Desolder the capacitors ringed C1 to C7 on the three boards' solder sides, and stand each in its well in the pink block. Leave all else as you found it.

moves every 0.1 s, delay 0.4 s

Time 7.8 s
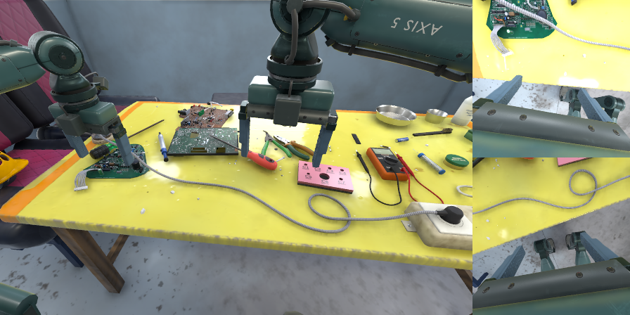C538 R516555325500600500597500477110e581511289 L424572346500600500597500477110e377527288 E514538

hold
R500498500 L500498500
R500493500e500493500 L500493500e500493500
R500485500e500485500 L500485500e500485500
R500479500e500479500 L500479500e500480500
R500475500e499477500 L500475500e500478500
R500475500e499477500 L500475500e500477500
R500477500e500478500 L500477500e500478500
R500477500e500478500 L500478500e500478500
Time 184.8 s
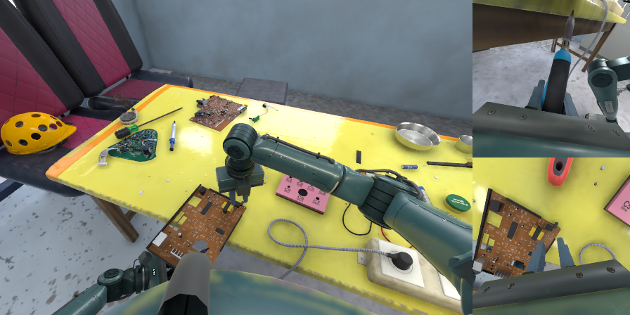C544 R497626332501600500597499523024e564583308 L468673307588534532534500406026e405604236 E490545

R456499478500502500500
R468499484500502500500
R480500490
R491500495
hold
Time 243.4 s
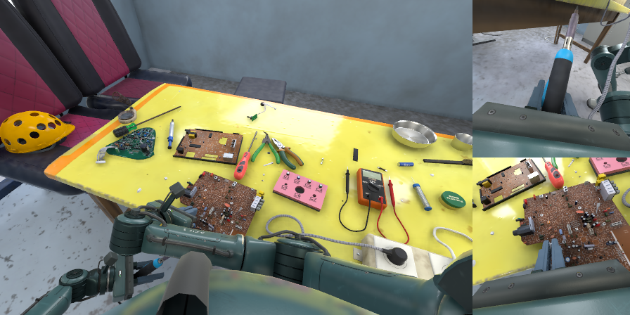C545 R469635330532570563590499456004e526604285 L443681307586541531534500406026e401608234 E490545

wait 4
R500502500
R500505500
R500508500
R500509500
R500508500
R500506500
hold
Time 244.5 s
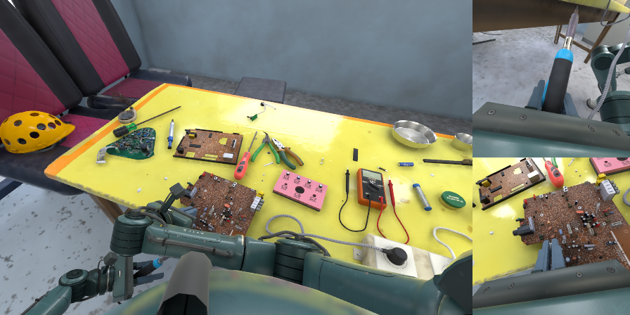C545 R469636330532570563590499456004e526604285 L443681307586541531534500406026e401608234 E490545

hold
hold
R500500499
R500502499
R500503500
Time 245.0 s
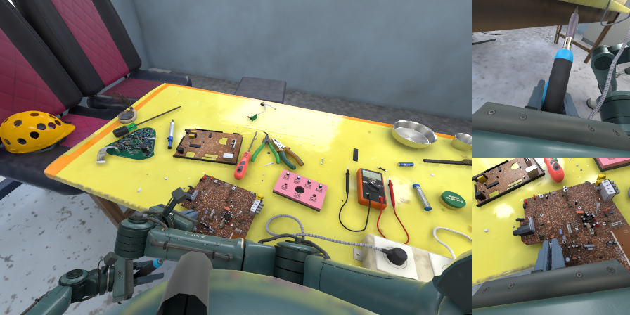C545 R469640330532570563590499456004e526605284 L443681307586541531534500406026e401608234 E490545

R500503500e499498502
R500503500500501500500e500498502
R500504500
R500499500500500500500
hold
hold
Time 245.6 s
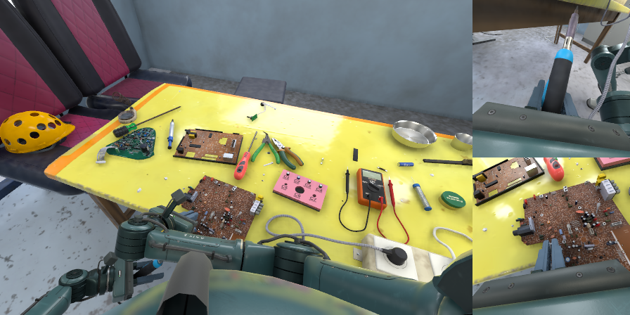C545 R469641330532570564590498456004e526605284 L443681307586541531534500406026e401608234 E490545

hold
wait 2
R500500500499500500510
R500500500499500500508
hold
hold
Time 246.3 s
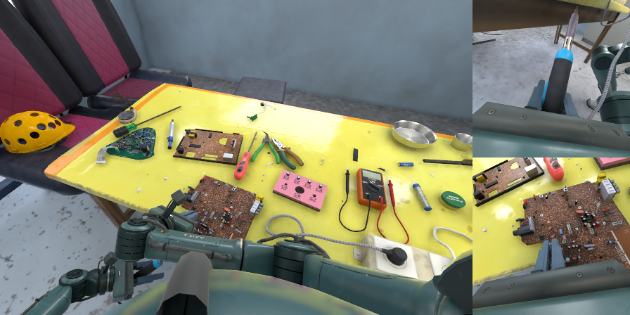C546 R467638328532570564590499456004e523602282 L441678304586541532534501406026e398605232 E490545

R500499500 L501500499
R500495500 L504499495
R500489500 L507498491
R500481500 L510497486
R500477500499498500500 L513497483
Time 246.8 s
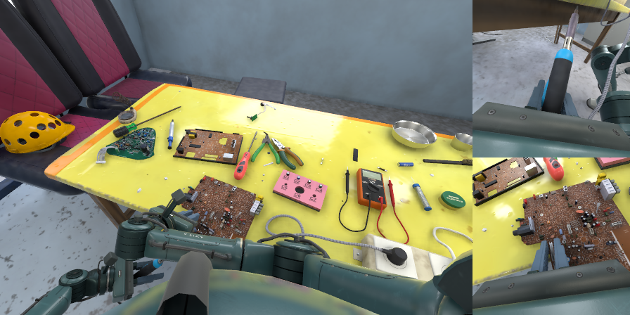C546 R467638328532570563590498456012e523602282 L441678304586541532534501406026e398605232 E490545

R500479499497494499500 L512497484
R500486499495491498500 L509497489
R500494498493487497500 L504498495499500499500
R500499497492484497500
R500501497491484497500 L501500500
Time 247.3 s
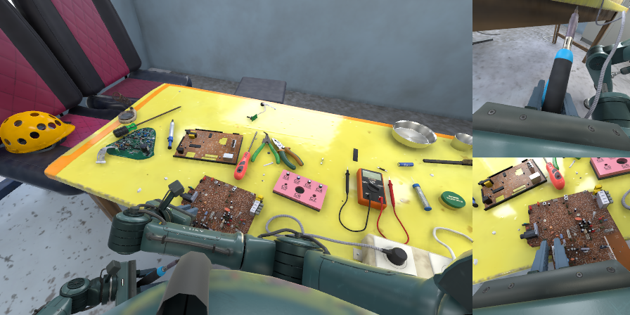C546 R467629327530572563591497460012e524600284 L446677297585541531534501406026e397605223 E490545

R500501497491484497500
R500501496491484497500e512498509
R501501496491484497500
R501501496491483497500
R500501496490483497500
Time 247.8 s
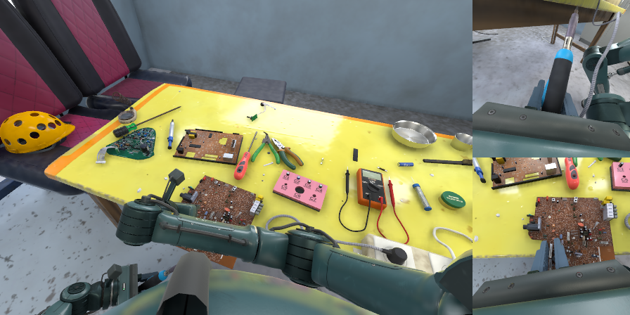C546 R467627326519579559598488484012e528601287 L447677296586541531534500406026e397605222 E490545

R500500496491484497500
R500500496491484497500
R501501496491484497500
R502501496491484497500
R501500495491484497500
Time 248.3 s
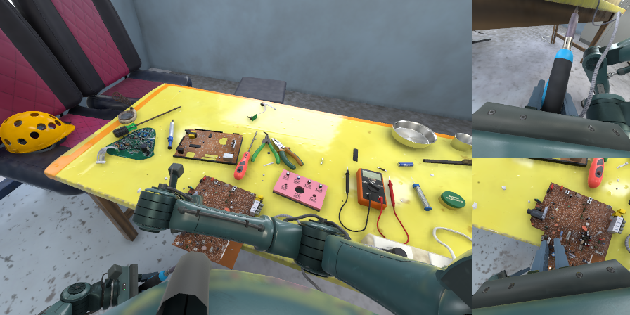C546 R467628324507588548597483518012e535600291 L447677296586541531534500406026e397605222 E490545

R501500495491484497500
R501501495491483497500
R502501495491483497500
R502500495491484497500
R502500495491484496500
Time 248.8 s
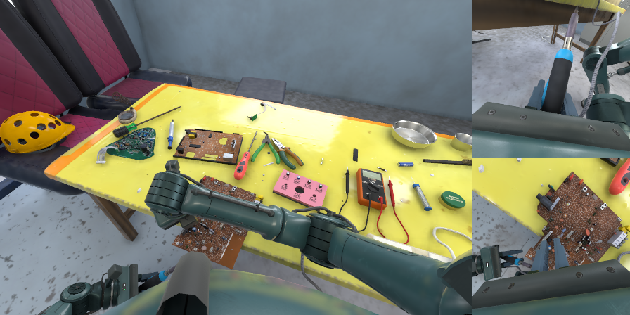C546 R468628321499595532584483552012e539598294 L447677296586541531534500406026e397605222 E490545

R502500495490484496500
R502500495490484497500
R502499496491484498500e502492508
R503500496493486498500e503489511
R502500497495490498500e502490510
